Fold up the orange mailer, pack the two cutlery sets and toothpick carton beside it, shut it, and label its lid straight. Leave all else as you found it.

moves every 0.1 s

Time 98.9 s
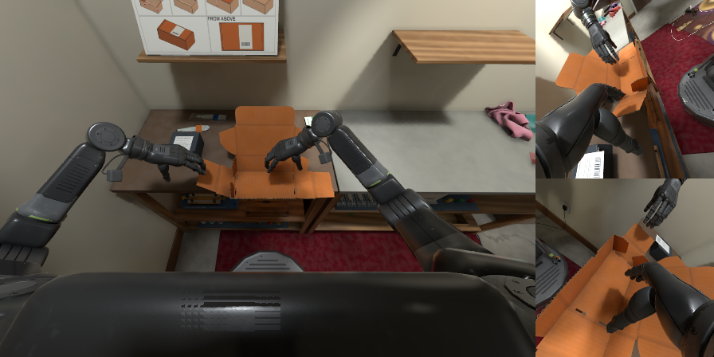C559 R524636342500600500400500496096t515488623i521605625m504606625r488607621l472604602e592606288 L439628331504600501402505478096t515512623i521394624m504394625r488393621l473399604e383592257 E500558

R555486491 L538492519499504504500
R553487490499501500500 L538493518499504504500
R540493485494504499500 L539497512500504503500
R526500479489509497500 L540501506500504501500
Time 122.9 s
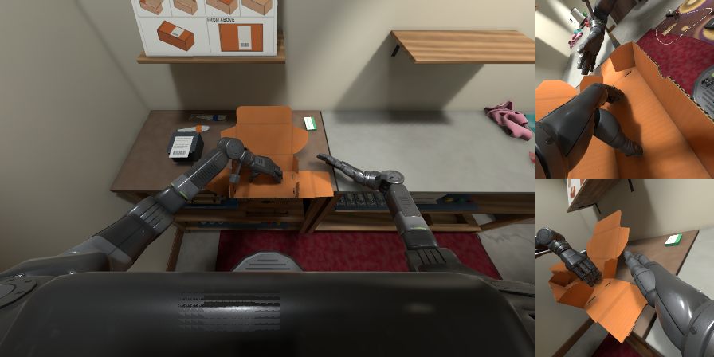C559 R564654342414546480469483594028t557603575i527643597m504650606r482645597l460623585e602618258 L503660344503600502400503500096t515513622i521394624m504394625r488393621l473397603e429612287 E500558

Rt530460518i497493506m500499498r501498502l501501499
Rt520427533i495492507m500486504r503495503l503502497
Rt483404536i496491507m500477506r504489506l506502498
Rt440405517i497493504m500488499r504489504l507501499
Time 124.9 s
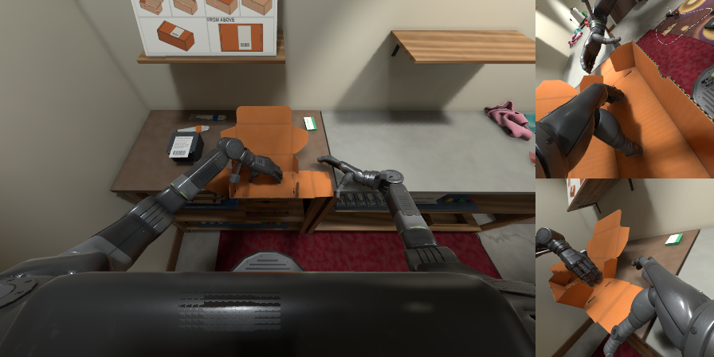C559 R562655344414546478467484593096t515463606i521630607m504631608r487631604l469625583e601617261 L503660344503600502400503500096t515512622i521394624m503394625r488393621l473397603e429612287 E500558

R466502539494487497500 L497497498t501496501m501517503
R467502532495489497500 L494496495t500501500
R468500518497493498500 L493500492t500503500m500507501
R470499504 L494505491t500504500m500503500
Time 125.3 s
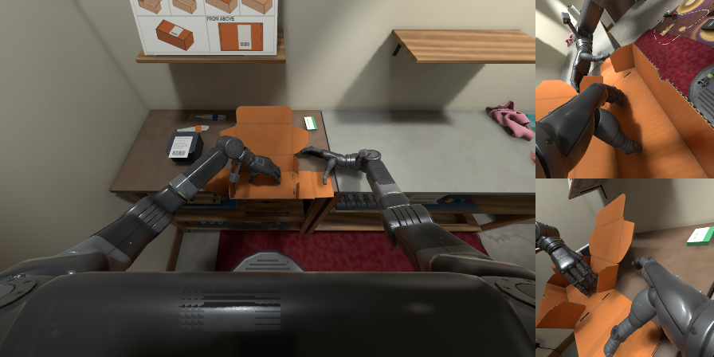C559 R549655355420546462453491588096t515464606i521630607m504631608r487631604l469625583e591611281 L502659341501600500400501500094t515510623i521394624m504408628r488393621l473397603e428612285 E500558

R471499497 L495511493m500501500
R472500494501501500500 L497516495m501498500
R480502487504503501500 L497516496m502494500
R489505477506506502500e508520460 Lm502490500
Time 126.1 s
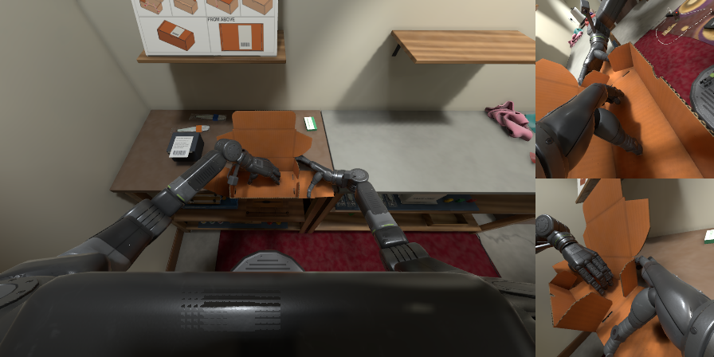C559 R536658343414546479466479592096t515464606i521631606m504631608r487631604l469625583e591623258 L502660342503600502400503500096t515512623i521394624m504405625r488393621l473397603e427613285 E500558

R489503485503515501500i501498502 Lm503484500
R488502492501518500500 Lm502483500
R487501496500519500500 Lm502483500
R487500498499518500500t500502502m500498502r500498502l501499502 Lm501483499
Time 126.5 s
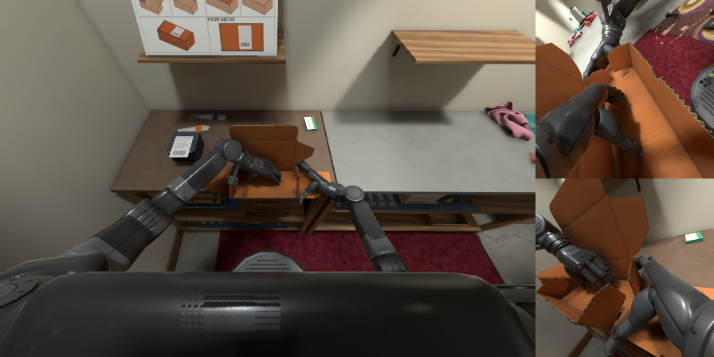C559 R531658340411546502489476596096t515464606i521631606m504631608r487631604l469625583e587627242 L502660341503600502400503500096t514511623i521394624m505395625r488393621l473397603e427613285 E500558

R492496500495512500500t500503502i500496503m500498501r500493506l502495506
R498492501490505500500t500504503 Lt503501500m500495500
R500490503486501500500t502505503i500496503m500498500 Lm499499501
R500489504485500500500 L497511498t504500500m499503501
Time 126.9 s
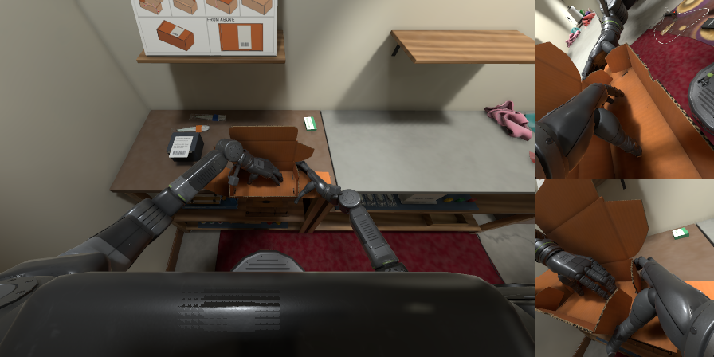C559 R530656339412547506500487599096t511466608i521629608m504628609r487625610l471620589e590626239 L502660341502600501400502500096t513513623i521394624m506383624r488393621l473397603e427613286 E500558

R500488504486500500500i500498502 Lm498505502
R501489504487500500500i500498501r500499501 Lt504499500i500501500m498507502
R501493504491500500500t504502502m500500501l500499501 Lt505498501
R501497504 Lm498509503
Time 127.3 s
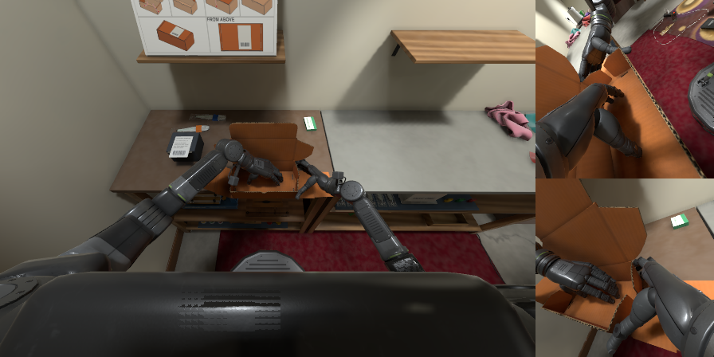C559 R530652340412547497499504600096t512468609i521626609m505627610r487624611l471620590e596624243 L502661341502600501400502501096t513515622i521394624m505383624r488393621l473397603e427613286 E500558

R500500504t503503503i500499501m500499501 Lt505496502i501501501m498511503
R500500504t502502502r500499501 Lm498513503
Ri500498501m500499501l500499501 Lt506495501i501501500m498514503
Rt502502501i500498501m500499501r500499501 Lt506495502m498516504
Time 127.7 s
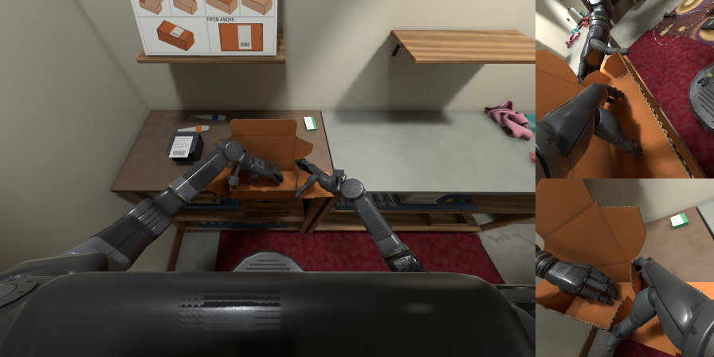C559 R531652341412547497499505600096t513470611i521625610m505627611r487623611l471619590e596624244 L502661341502600501400502501096t514515622i521395624m505384624r488393621l473397603e427613286 E500558

Rr500499501 Lt506494502m498518503
Lt506492503m498520503
Li500502501m498521503
Lt507491503i500503501m498521503
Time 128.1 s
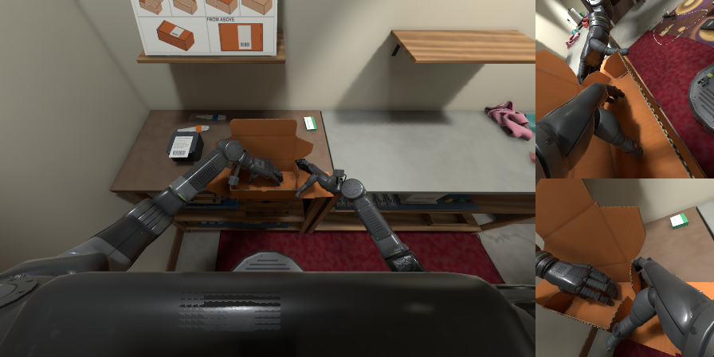C559 R531652341412547497499505600096t513470611i521625610m505626611r488622612l471618591e596624244 L502660341502600501400502501096t514515622i521396624m504388624r488393621l473397603e427613286 E500558

Lt507490503i500504501m499522503
L494498498t507489503i500506502m499522503
L494477498i500507502m500522503
L494458499t504493502i500499500
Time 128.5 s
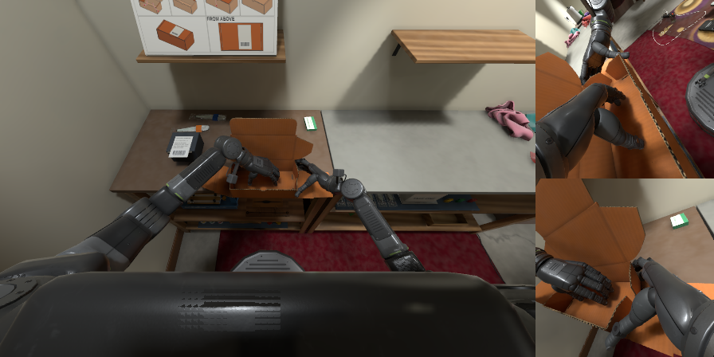C559 R531652341412547497499505600096t515471612i521625611m505626611r488622612l471618591e596623243 L501655340501600500400501501084t521505625i521402626m503410627r488393621l473397603e426612285 E500558

Ri500499501 L496446500t497504499i500494498m501492500
L491447497t495507498i500493498m501485499
L484449496t495505499i500497500m501491499r500503500l499501501
L476452496t497503499i500499500m500494499r500501500l499499500
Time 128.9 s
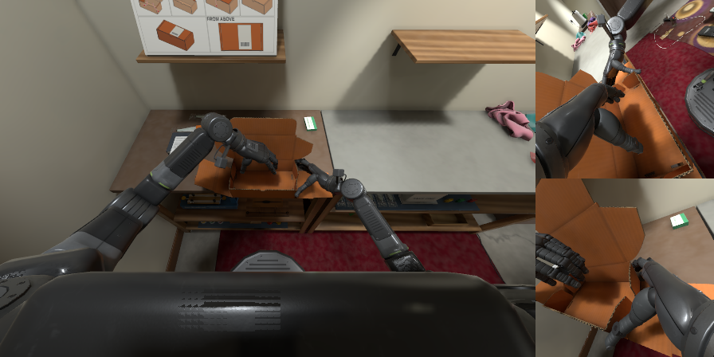C559 R531652341412547497499505600096t515471612i521624611m505626611r488622612l471618591e596624243 L496633339500600500400500500096t516511624i521395624m504398626r488395621l472398603e421606289 E500558

L472457495t499499500i500502500m500499499r500501500l500501500
Rt500501501 L465468496500498497500i500503501r500504500l500502501
L456480497500496492500t500488503i500505501m500504500r500507500l500503502
Rm500499501 L449490497500494488500t500496501i500499500m500502500r500502500l500503501
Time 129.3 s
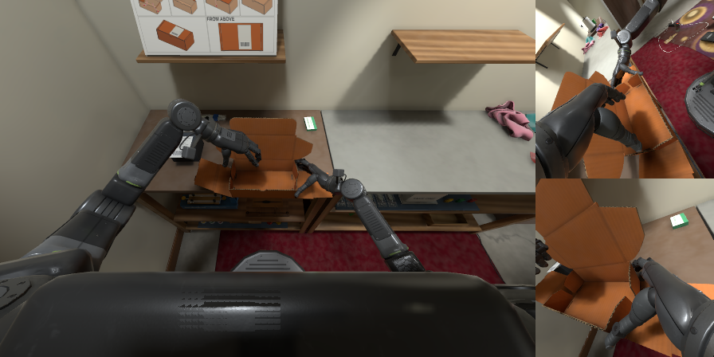C559 R531652341412547497499505600096t515472612i521624611m505626611r488622612l471618591e596623243 L481621338507600501400508497089t515504625i521402627m504399625r488400621l472402605e409602286 E500558

L446495497501493487500t500496500i500503499m500505500r500505500l500503502
Rr500499500l501499501 L444497498501493487500t500494499i500505499m500510500r500510500l500506503
Ri500499501 L444497498501494487500t500492500i500508499m500512500r500511500l500506503
L446499498501493487500i500509499m500512500r500511500l500509502
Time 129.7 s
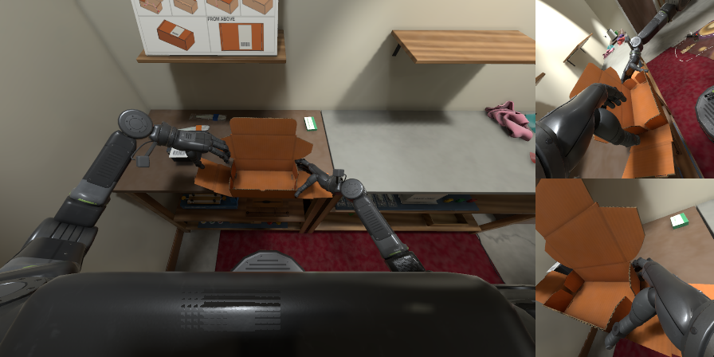C559 R531652341412547497499505600096t515472613i521624611m505625612r488621612l472617592e596624243 L459620337526596504404527487072t515497625i521409626m504410625r488410621l472409608e395601270 E500558

L452503497502493487500t499495499i500509500m500505500r500505500l500507501
Rt500501501i500498501 L459508496503492486500t500491499i500505500m500505500r500505500l500503500
L467511494504491486500t500491500i500505500m500505500r500505500l500499499
Rm500499501r500500501 L472513493504490486500t500492500i500504500m500505500r500505500l499503498
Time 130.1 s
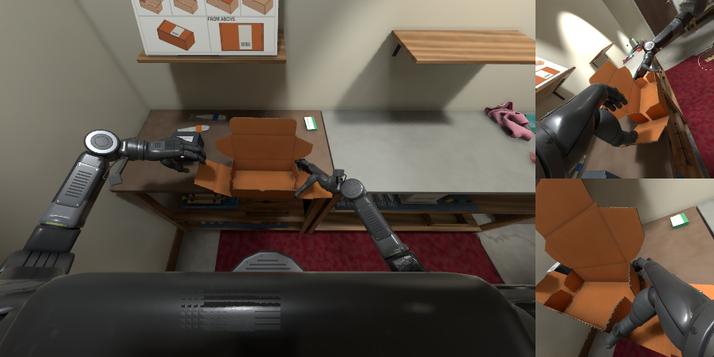C559 R531652341412547497500505600096t515472613i521624612m505625612r488621612l472617592e597624243 L443623336544589513414546478055t515488625i521418625m504418625r488418621l473418611e389602255 E500558

Rt500502501 L474514493505490486500t500496500i500505500m500505500r500505500
Rt500503502i500498502m500498501r500499501 L475515494505490485500t500497500i500505500m500505500r500505500l499504498
Ri500497502l500499501 L475516494505491485500t500497500i500505500m500505500r500505500l500500499
Rt500503502 L475516493505491486500t500496500i500505500m500505500r500505500l500504500
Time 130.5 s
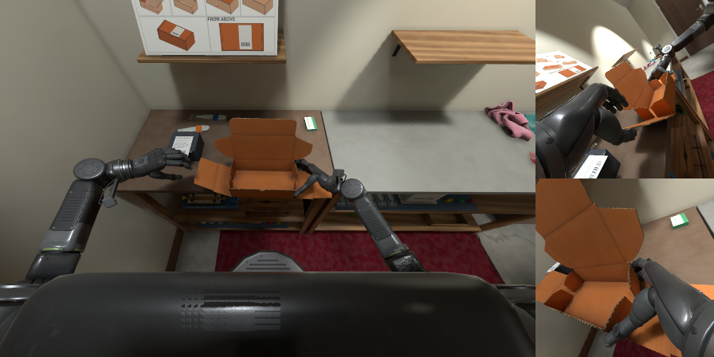C559 R531652341412547497500505600096t515474614i521623613m505623613r488620614l472617593e597624244 L433629334560576527430565471044t515483625i521424626m504424625r488424621l472422609e392608243 E500558

Rt499504502i500496502m500498501r500499501l500498501 L475516493505490486500t500496500i500505500m500505500r500504500
Rr500498501l500498501 L482512495503492489500t500496500r500503500
Rt500501501i500498502r500498501l500499501 L492506498t500491498i500505499m500503499
Rm499500501r500498501 Lt500498500i500501500m500501500
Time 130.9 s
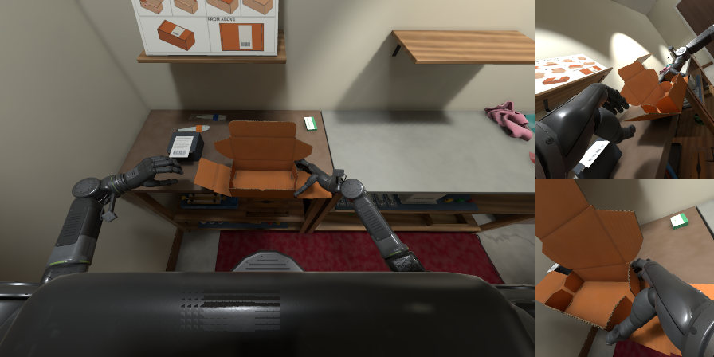C559 R531651341412547497500505600096t515475615i521622614m504621614r488618615l472615594e597624244 L427632332566567535441575468032t515476624i521430625m504429625r488427621l472425609e398613237 E500558

Rt500499499l500499501 Li500499500
Rm500499501r500498501l500498502 Lm500499500
Ri500498501m500499501r500498501
hold
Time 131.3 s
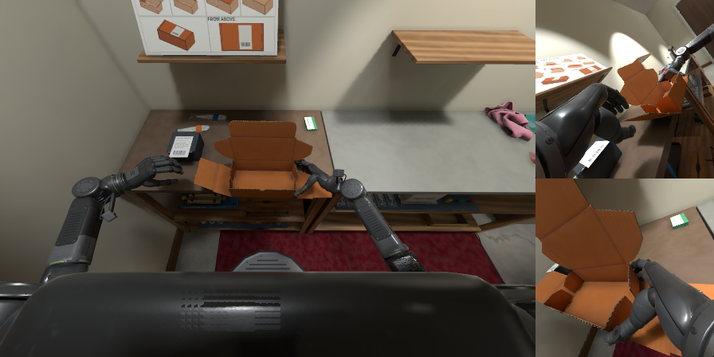C559 R531652341412547497500505600096t514474615i522621614m504621616r488616616l472613596e597624244 L427632332566567535441574468035t515478625i521428625m504428625r488428621l472425609e397613237 E500558

Rl500499501 L501499500
L501498499
hold
Ri499499501 L500499500501500500500
hold
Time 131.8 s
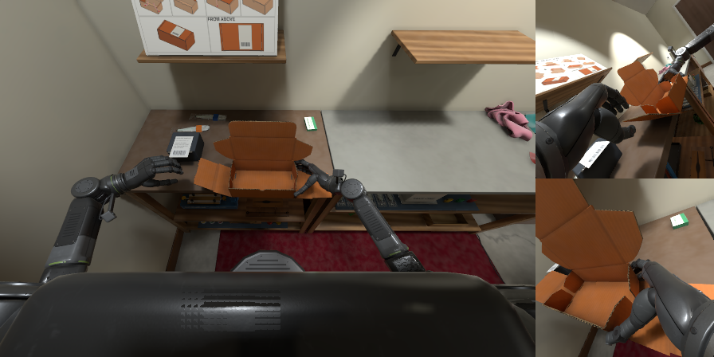C559 R531652341412547497500505600096t514475615i522621614m504621616r488616616l472613596e597624244 L427632332565567535441574468035t515478625i521428625m504428625r488428621l472425609e397613237 E500558

hold
L503519504502499495500
L504538508505498491500
L509546509506498489500
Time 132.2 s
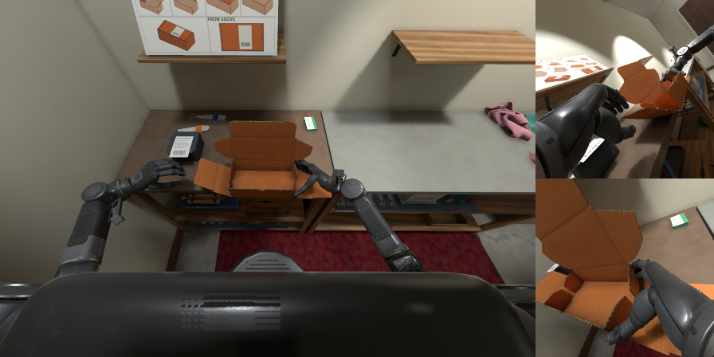C559 R531652341412547497500505600096t514475615i521622614m504621616r488616616l472613596e597624244 L428639333569561538446579470035t515478625i521428625m504428625r488428621l472425609e402617240 E500558

L513539508506498490500
L525525505504499493500
L533508503501501497500
Ri500499500 L532492502499505502500
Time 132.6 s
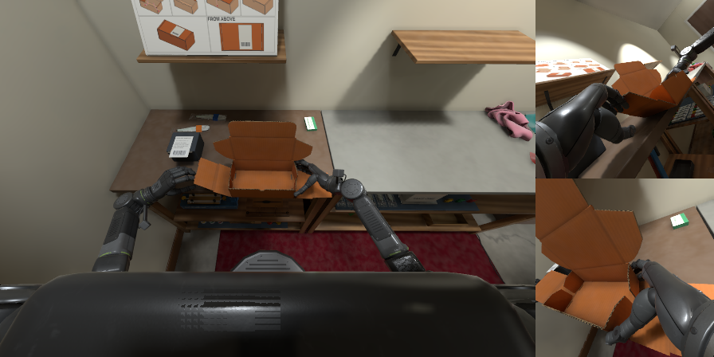C559 R531652341412547497500505600096t515475615i521621614m504621616r488616616l472613596e597624243 L437650336575551542456586475035t515478625i521428625m504428625r488428621l472425609e412622245 E500558

L526482503498507505500
L522477504497509507500e489494502
L522478504497509507500e487492507
L524479505496511509500e487491513
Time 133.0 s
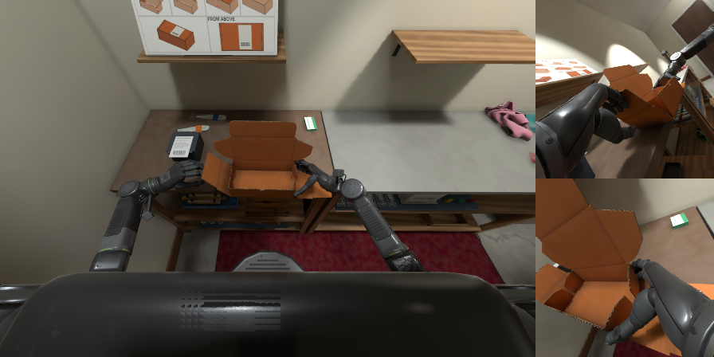C559 R531652341412547497500505600096t515475615i521621614m504621616r488616616l472613596e596624244 L447642337575559531446581478035t515478625i521428625m504428625r488428621l472425609e410621246 E500558

L524482506496513512500
L524486507496514513500
L524490507497514513500
L523495507497514514500m500500501
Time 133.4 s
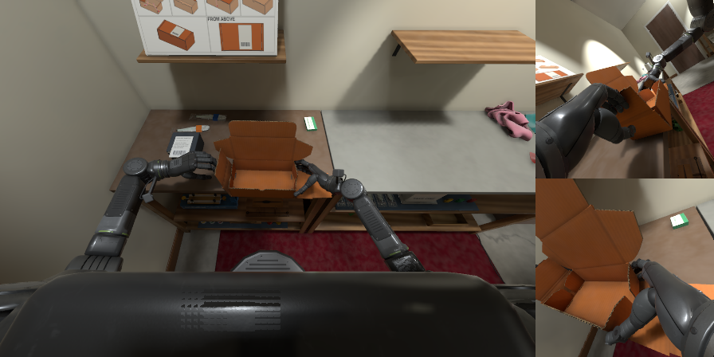C559 R531652341412547497500505600096t515475615i521621614m504621616r488616616l472613596e596624243 L457637338567573514429569486035t515478625i521428625m504428625r488428621l472425609e406617256 E500558

L523499507498514514500
L525501506498514514500
L528503504499513514500
L528509502500509512500
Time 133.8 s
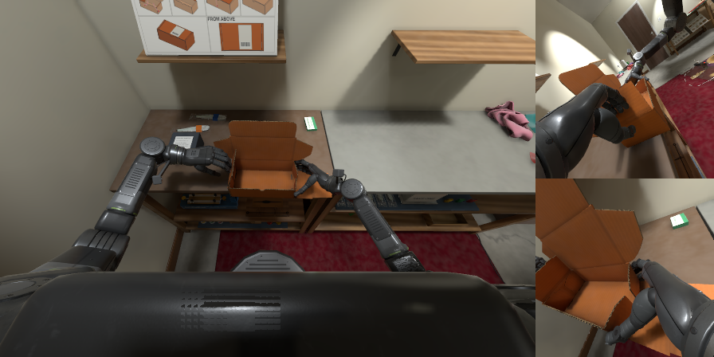C559 R531652341412547497500505600096t515475615i521622614m504621616r488616616l472613596e596624243 L466638340553585500415553500034t515478625i521429625m504429626r488428621l472425609e407613269 E500558

L524515500500504509500
L515513499m500499500
L507506499
Lm500497501
